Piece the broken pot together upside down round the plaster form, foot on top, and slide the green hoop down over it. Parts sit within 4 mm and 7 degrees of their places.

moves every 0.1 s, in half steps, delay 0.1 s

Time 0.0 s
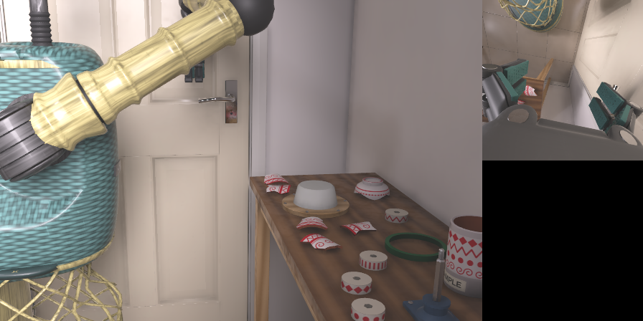C514 R466546655499600500497500600112e503495541

hold
R500504500
R500514500e500514500
R500528500e500530500
R500542500e500542500
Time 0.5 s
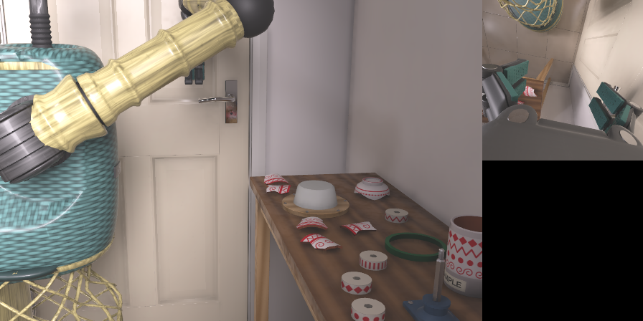C514 R466549655499600500497500600112e503499541

R500550500e502546501
R500550500e502546501
R500542500e500542500
R500542500e500542500
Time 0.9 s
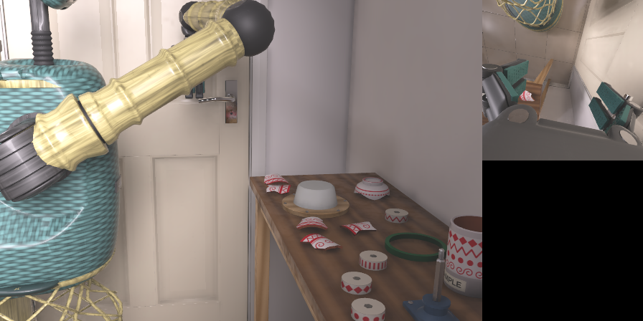C514 R466560656499600500497500600112e504509541

R498542499e500542500
R500542500e500542500
R500540500e500540500
R500536500e500538500
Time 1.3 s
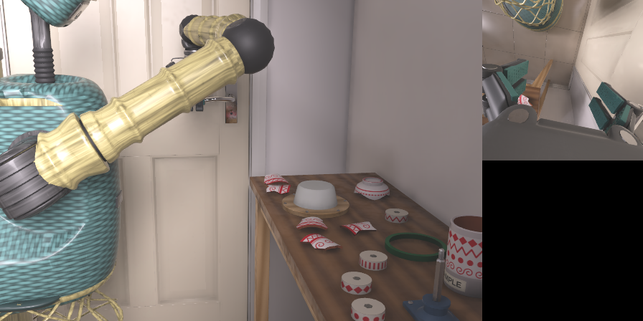C514 R466569656499600500497500600112e504517541

R500538500e500540500
R500540500e500540500
R500536500e498538499
R498524499e496532499
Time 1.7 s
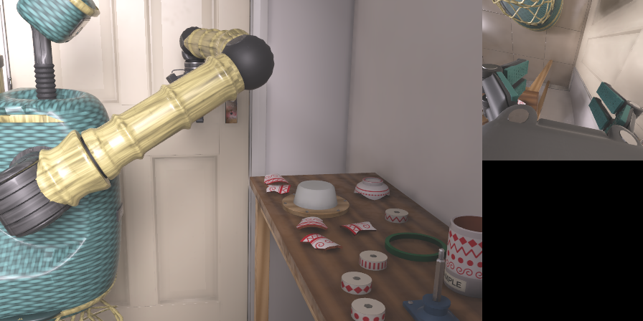C514 R466577656499600500497500600112e504526541

hold
hold
hold
R500502500
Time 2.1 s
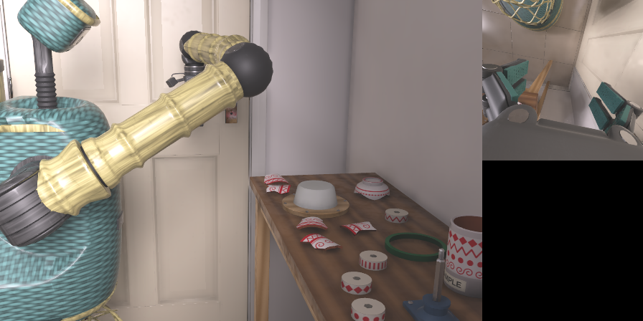C514 R466578655499600500497500600112e503528541

hold
R501498498500502500500
R505490493500508500500
R509478487497518501500
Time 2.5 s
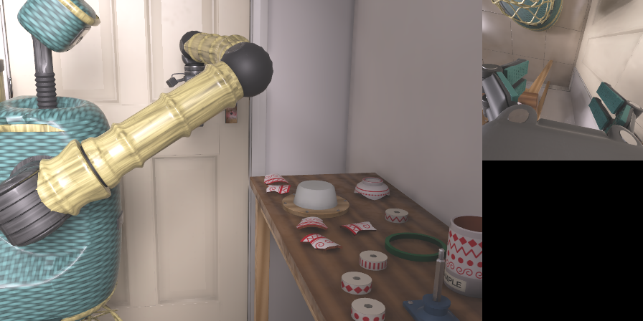C514 R466577655499600500500500600112e503527540

R516470474496532500500
R525466463494548500496
R532468450492562499500
R539474442490572498493
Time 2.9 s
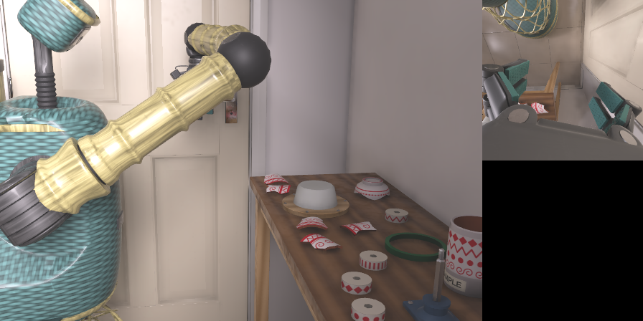C514 R471570647498600496533504594108e501520532

R541484439488578498500
R541492439489578496497
R541496439488576493500
R542498437488578493496
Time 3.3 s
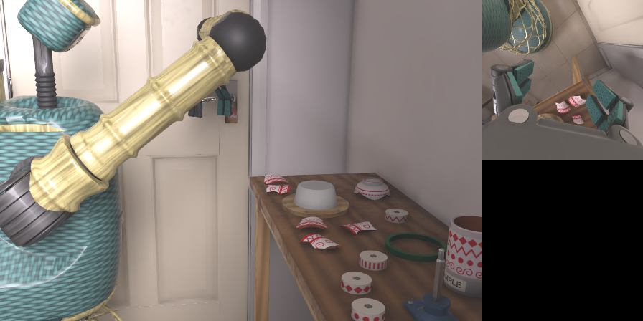C514 R480568634497599489580509559100e498510520

R541500439488578491500
R541502439487578489497
R541504439485576488500
R541506439486576486497
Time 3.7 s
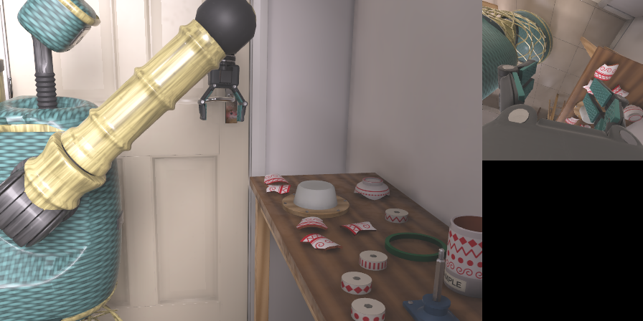C514 R489569620495598481600506503093e492501510

R541508439487576484500
R541508439487576484500e457456473
R541510439485576483497
R541510439486574482494
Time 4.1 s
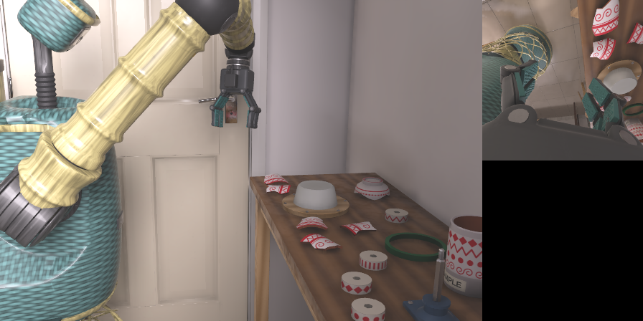C514 R499571607493596475585492448087e483492504

R541512439485574479500
R541512439485574477500
R541514439483574476497
R541514439483574476494e465474502
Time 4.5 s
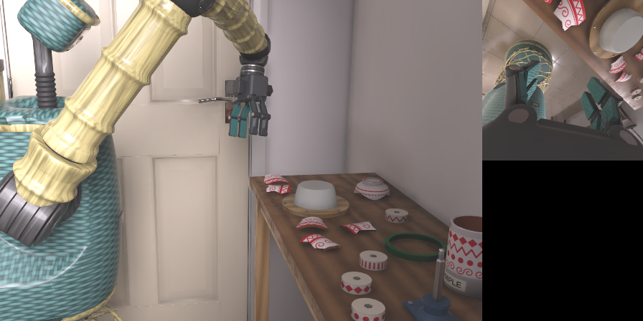C514 R508573593492594468542474413081e474485502

R541516439484574475500e487490491
R541518439483572472500e488492493
R541520439484572470500e497498490
R539518442482570469497e495496496
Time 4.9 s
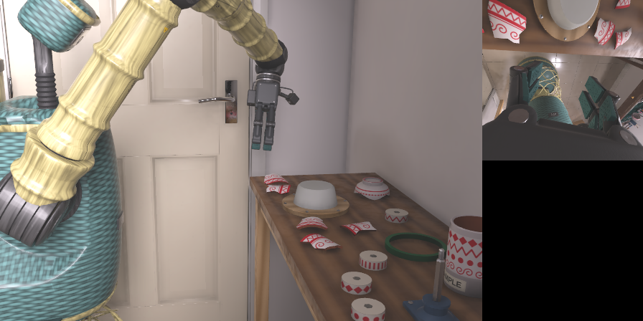C514 R517577580491592462484460410078e471483500

R543522439482570469500e498498499
R541524439483570468500e501500498
R541526439481570465500e492494510
R541528439481568465500e488492519
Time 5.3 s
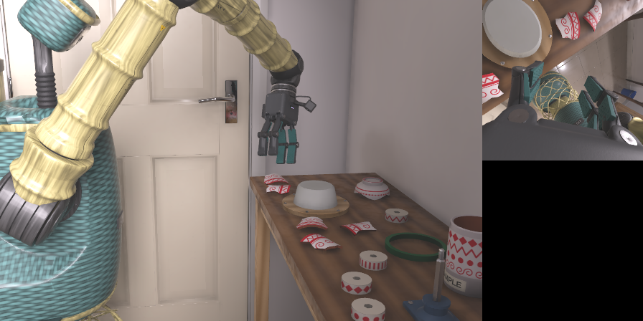C514 R526583566489589455432460438075e471483500

R540530440481568465500e503502508
R541534439480568462500e503504514
R541544439480566462500
R536548445482562463500
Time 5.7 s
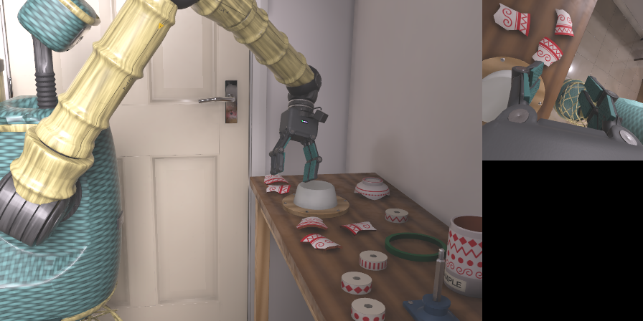C514 R535591552487585449404477486075e471483504

R532550455485552466500
R526550461487540473500
R516540474490524481500
R509526488495512490500
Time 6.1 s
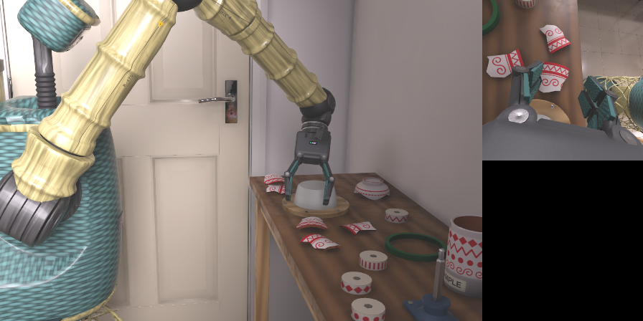C514 R541601544487582444402497519075e471484513

R502512494498506495500
R501506496
hold
R499502502500500500500
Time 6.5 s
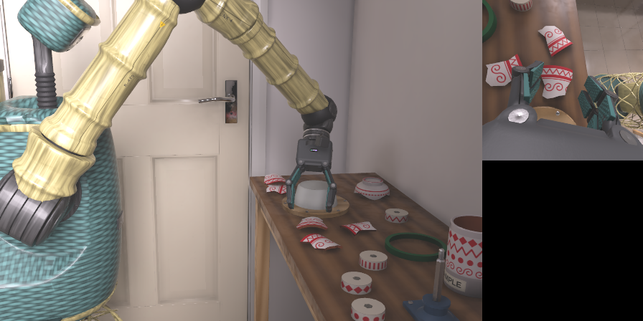C514 R541603543487582444402500522075e472485514

hold
hold
R502500501500500500493
R504506501
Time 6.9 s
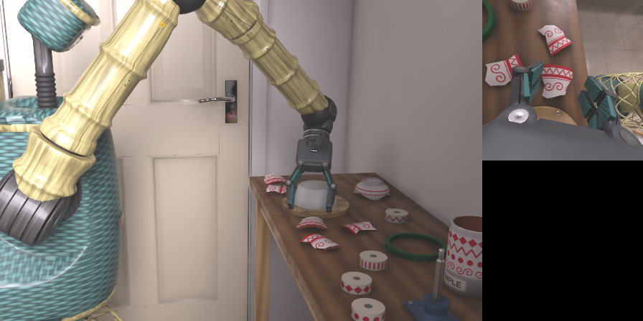C514 R541603543487582444402500522073e472485515

R506516502501500498490
R508524501
R508526501
R504522501
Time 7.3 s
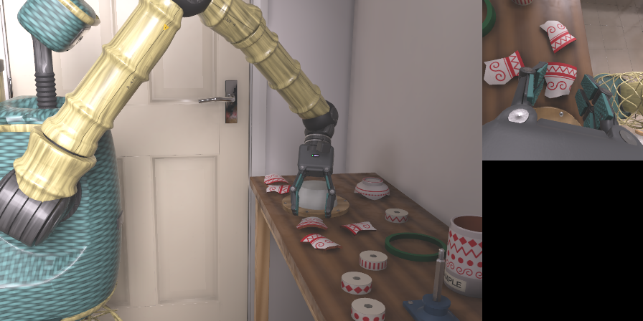C514 R543607543488582444402500522063e475487516

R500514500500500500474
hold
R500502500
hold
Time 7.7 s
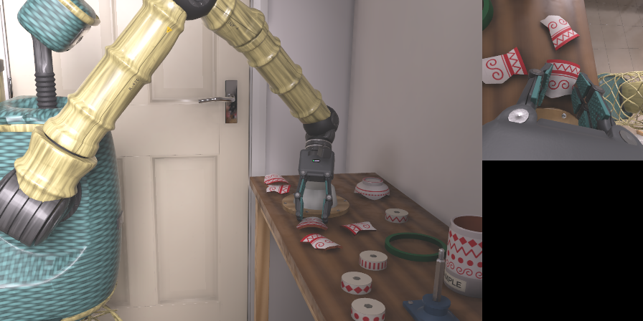C514 R543609543488582444402500522045e475488516

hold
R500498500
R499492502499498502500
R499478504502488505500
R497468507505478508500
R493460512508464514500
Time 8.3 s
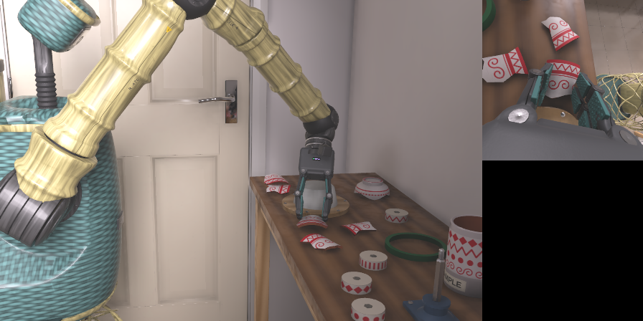C514 R543606544489582444401498516045e474486514

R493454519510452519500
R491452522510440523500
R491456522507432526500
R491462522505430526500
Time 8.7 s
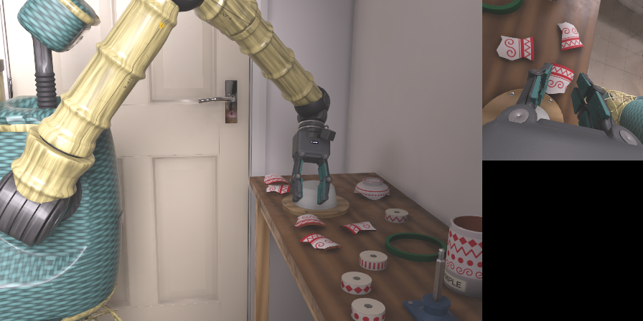C514 R541596548498585447404483477039e472484503

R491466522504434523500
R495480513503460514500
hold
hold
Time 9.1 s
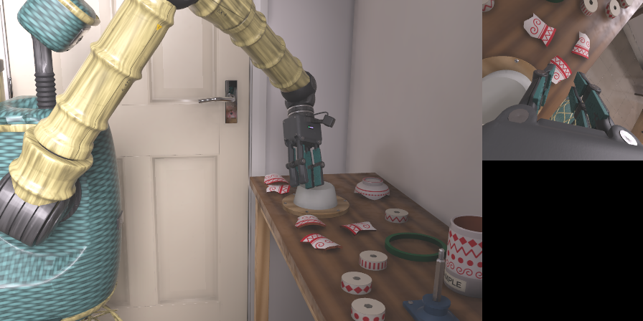C514 R540591551506587450423473442037e472483496

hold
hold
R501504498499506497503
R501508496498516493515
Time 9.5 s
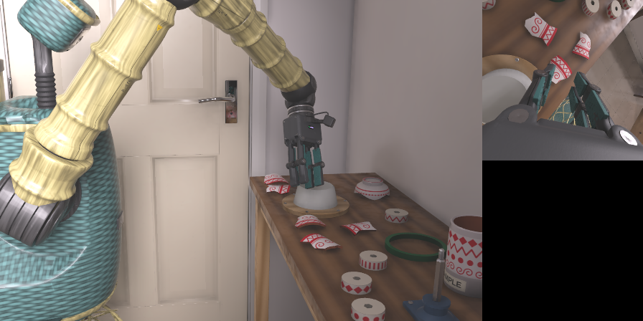C514 R540591551506587450423473443037e472483497

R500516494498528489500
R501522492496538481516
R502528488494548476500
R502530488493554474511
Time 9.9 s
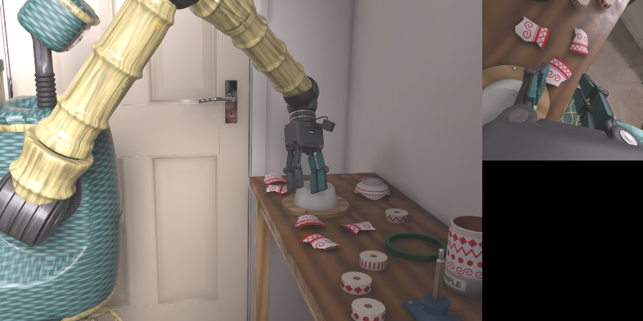C514 R540595550503585447409481463068e471483504

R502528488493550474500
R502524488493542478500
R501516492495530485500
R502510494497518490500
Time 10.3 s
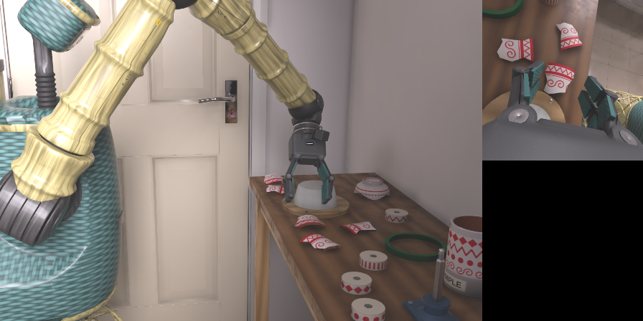C514 R541601547498582443400497498074e470483514

R501506498500510496500
R498502499501504498500
hold
hold
